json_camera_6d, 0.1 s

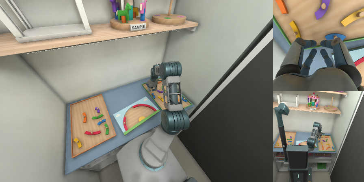R 160 -24 1003, -1 53 85, -60 67 -43, 25, tips 0 -22 158, 22 0 157, 0 22 157, -21 0 158. Base. Camera 784, 0 -69 -73
{"arm": {"position": [0.160, -0.024, 1.003], "rotation": [0.799, 0.511, -0.316, -0.601, 0.674, -0.430], "gripper": 0.025, "thumb": [0.000, -0.022, 0.158], "index": [0.022, 0.000, 0.157], "middle": [0.000, 0.022, 0.157], "ring": [-0.021, 0.000, 0.158]}, "base": [0.000, 0.000, 0.000]}

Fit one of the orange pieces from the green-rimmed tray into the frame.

{"arm": {"position": [0.192, -0.054, 1.032], "rotation": [0.788, 0.539, -0.297, -0.616, 0.680, -0.397], "gripper": 0.025, "thumb": [0.000, -0.022, 0.158], "index": [0.022, 0.000, 0.158], "middle": [0.000, 0.022, 0.157], "ring": [-0.021, 0.000, 0.158]}, "base": [0.000, 0.000, 0.000]}
